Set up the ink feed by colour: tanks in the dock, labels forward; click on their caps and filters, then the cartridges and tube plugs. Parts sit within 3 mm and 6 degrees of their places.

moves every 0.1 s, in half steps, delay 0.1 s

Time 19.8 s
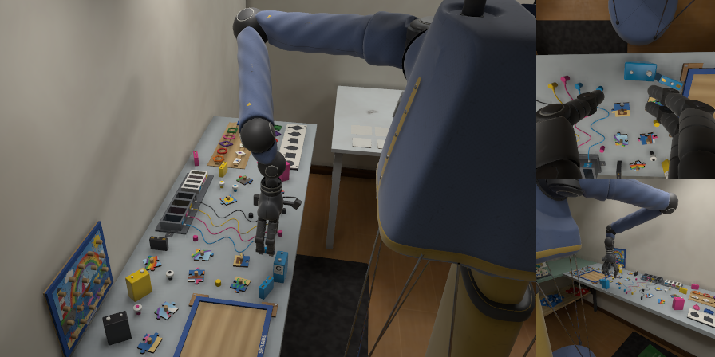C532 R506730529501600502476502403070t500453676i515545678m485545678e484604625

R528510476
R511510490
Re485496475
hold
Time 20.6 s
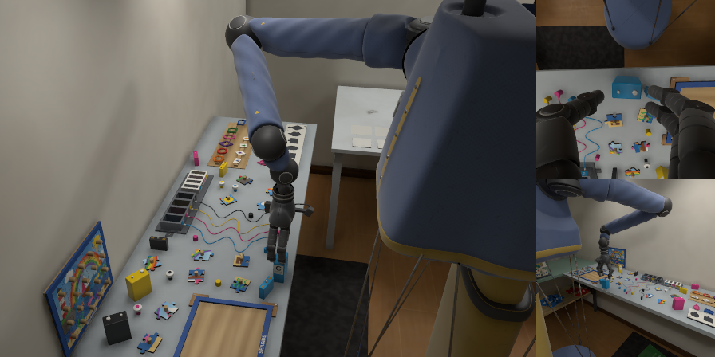C532 R512732524501600502476502403070t500453676i515545678m485545678e481606620

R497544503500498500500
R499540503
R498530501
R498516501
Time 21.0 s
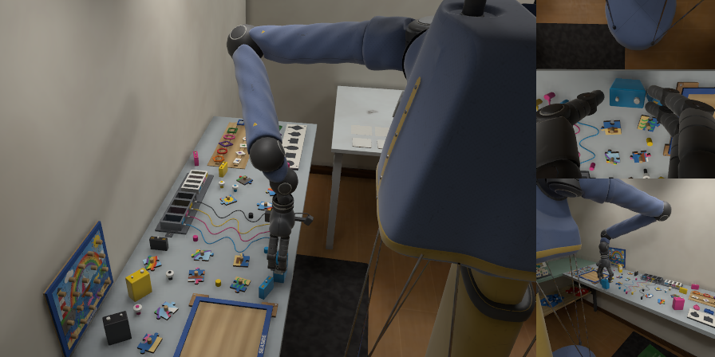C532 R512740524501600502478502402070t500453676i515545678m485545678e482614620

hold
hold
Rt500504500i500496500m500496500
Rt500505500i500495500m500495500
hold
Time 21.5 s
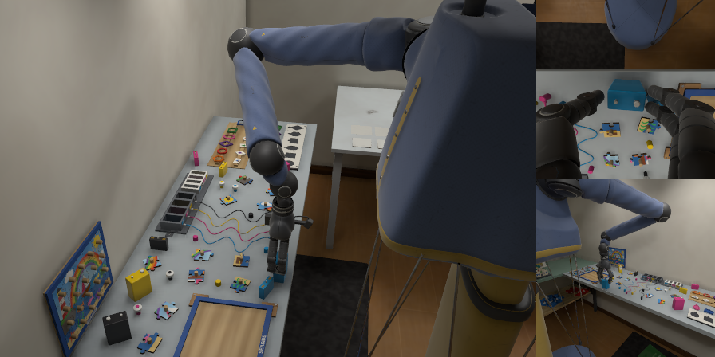C532 R512741524501600502478502402067t500454676i515544678m485544678e482614620

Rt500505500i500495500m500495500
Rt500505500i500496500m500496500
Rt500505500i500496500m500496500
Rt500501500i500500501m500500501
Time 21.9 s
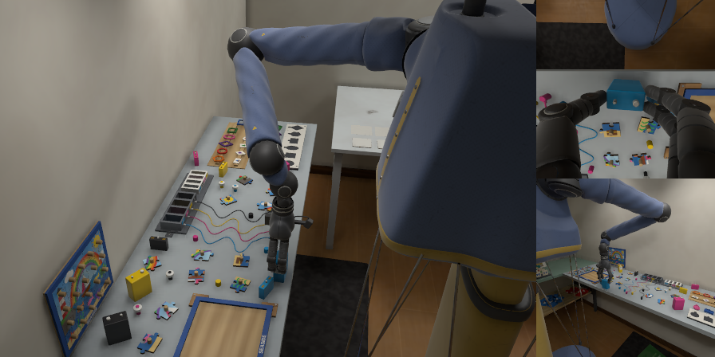C532 R512741524501600502478502402057t500460677i515540678m485539678e482614620

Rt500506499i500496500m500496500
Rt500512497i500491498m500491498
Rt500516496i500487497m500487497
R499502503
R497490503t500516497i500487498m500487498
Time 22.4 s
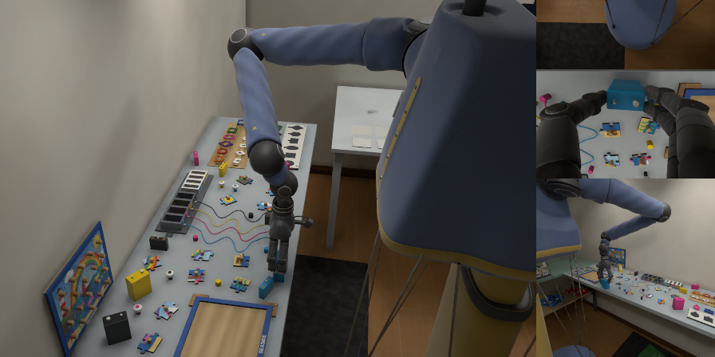C532 R512741524501600502478502402055t500461676i515538678m485538678e482615620

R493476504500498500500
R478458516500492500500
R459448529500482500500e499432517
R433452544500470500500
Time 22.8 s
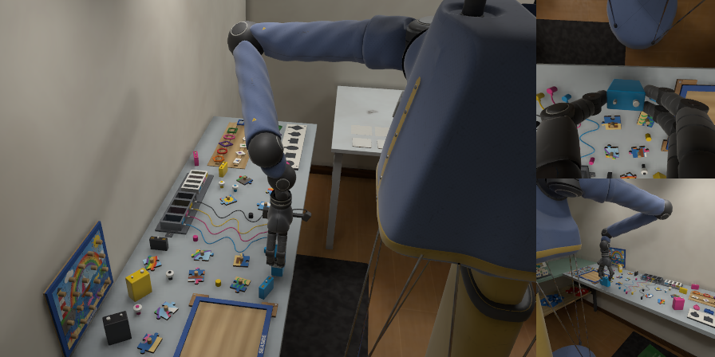C532 R508733527500600502484502401055t500461676i515538678m485538678e483606624

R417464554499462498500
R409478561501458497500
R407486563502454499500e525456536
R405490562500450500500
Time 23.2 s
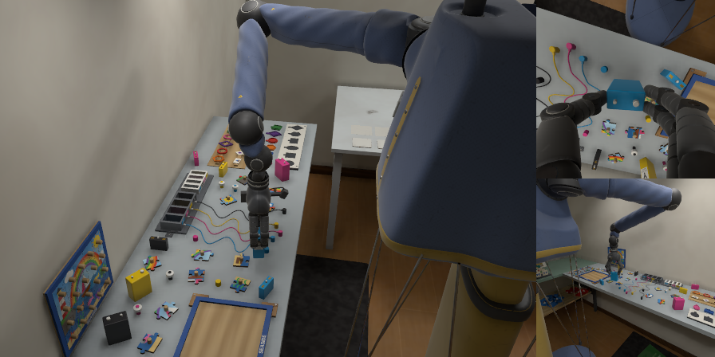C532 R492728537501600502510502401055t500461676i515538678m485538678e489597633

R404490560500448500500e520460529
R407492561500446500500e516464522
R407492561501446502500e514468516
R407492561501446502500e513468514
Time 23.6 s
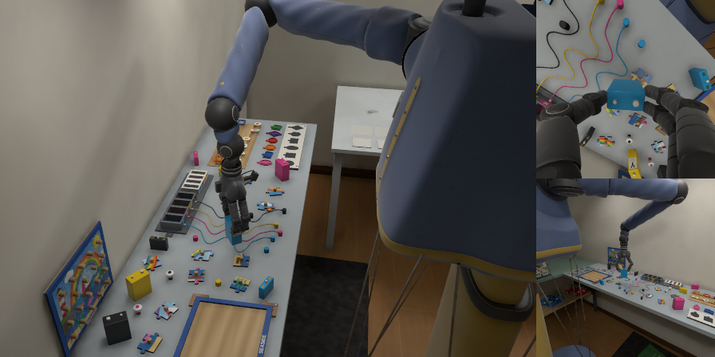C532 R470725551500600502551502414055t500461676i515538678m485538678e496588641

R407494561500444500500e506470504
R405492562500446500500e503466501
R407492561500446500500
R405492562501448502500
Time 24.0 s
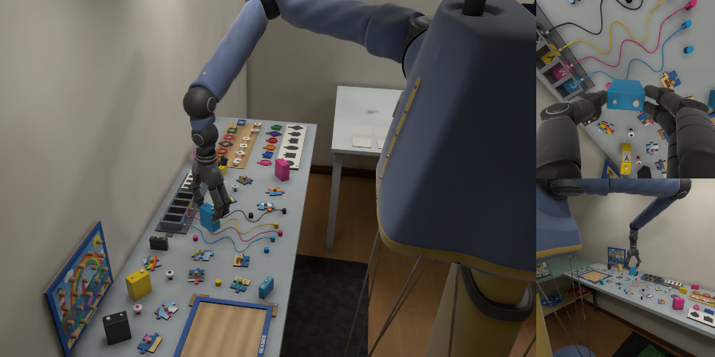C532 R450723563499600501581501441055t500461676i515538678m485538678e498582643

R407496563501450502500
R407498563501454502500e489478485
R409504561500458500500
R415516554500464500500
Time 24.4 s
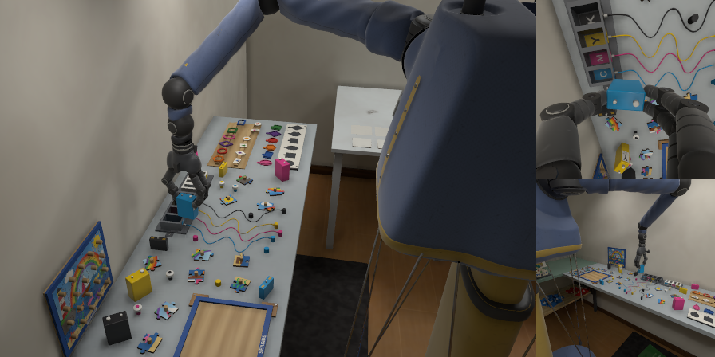C532 R433722574499600500595501468055t500461676i515538678m485538678e497580642

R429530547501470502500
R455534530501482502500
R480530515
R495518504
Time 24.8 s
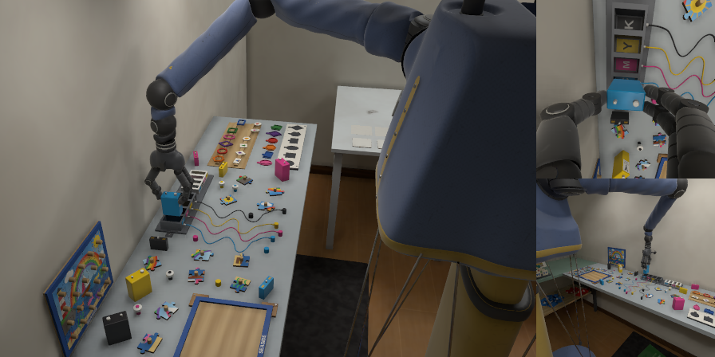C532 R421727582499600500599501485055t500461676i515538678m485538678e493582638

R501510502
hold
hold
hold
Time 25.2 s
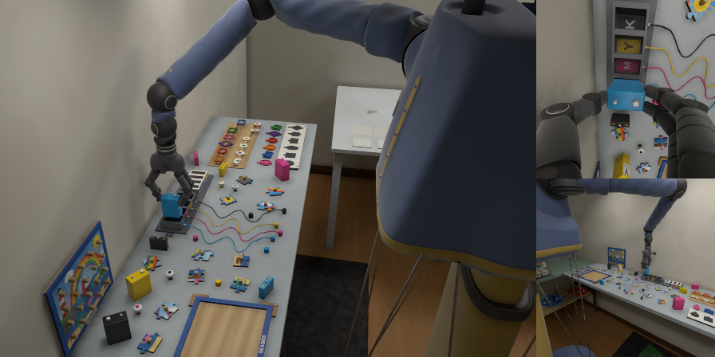C532 R421729582498600500599502485055t500461676i515538678m485538678e493583638

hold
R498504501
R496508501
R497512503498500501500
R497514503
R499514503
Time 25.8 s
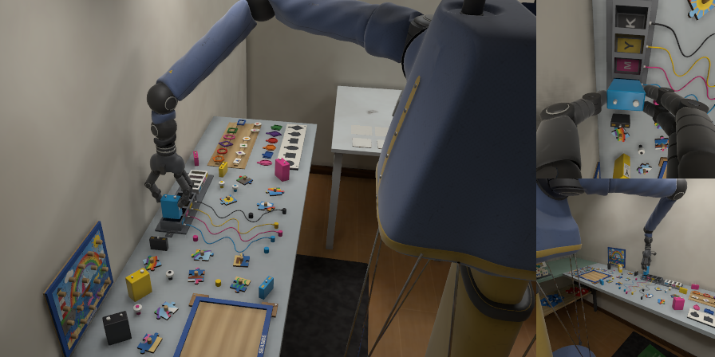C532 R421730582498600500599502485055t500461676i515538678m485538678e493584638

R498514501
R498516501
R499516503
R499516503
